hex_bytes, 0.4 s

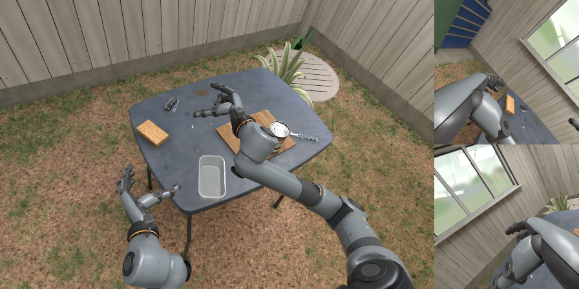R 45 554 565, -85 34 40, 41 -4 91, 71, tips 17 -13 122, 29 105 124, 6 44 75, -13 40 67. L -81 620 336, 41 20 89, 91 -20 -37, 96, tips 17 22 117, 30 -115 118, 6 -116 120, -19 -115 116. Camera 835, 11 80 59, 99 -13 0

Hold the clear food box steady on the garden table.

61F6CBC2B9DB50368343B8008008008008008008008008008008008005E2AA6A93A756E77B8000800800800800800800800800800800800800
